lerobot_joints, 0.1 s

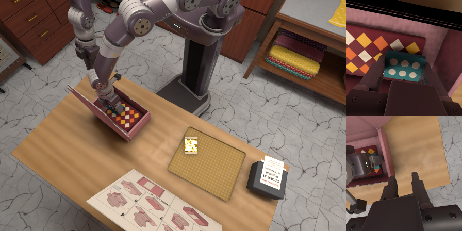R joints -13 45 5 104 -4 12 8, 512 -85 980, 24 4 -97, 15 -99 -1, 29. L joints -17 69 21 54 0 36 26, 537 46 839, 0 0 -100, 16 -99 0, 69. Torso joints 814. Base. Camera 627 537 1656, -29 -29 -91, -73 68 1
{"right_j1.pos": -13.5, "right_j2.pos": 44.7, "right_j3.pos": 5.2, "right_j4.pos": 104.1, "right_j5.pos": -3.9, "right_j6.pos": 11.7, "right_j7.pos": 8.4, "right_grip.pos": 31, "left_j1.pos": -16.9, "left_j2.pos": 68.9, "left_j3.pos": 20.5, "left_j4.pos": 54.4, "left_j5.pos": -0.4, "left_j6.pos": 36.2, "left_j7.pos": 26.3, "left_grip.pos": 73, "t1.pos": 814.2, "forward.pos": 0.0, "left.pos": 0.0, "turn_left.pos": 0.0}

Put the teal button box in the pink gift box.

{"right_j1.pos": -13.5, "right_j2.pos": 44.7, "right_j3.pos": 5.2, "right_j4.pos": 104.1, "right_j5.pos": -3.9, "right_j6.pos": 11.7, "right_j7.pos": 8.3, "right_grip.pos": 31, "left_j1.pos": -16.8, "left_j2.pos": 69.8, "left_j3.pos": 20.6, "left_j4.pos": 53.8, "left_j5.pos": -0.2, "left_j6.pos": 35.5, "left_j7.pos": 26.1, "left_grip.pos": 71, "t1.pos": 814.2, "forward.pos": 0.0, "left.pos": 0.1, "turn_left.pos": 0.0}
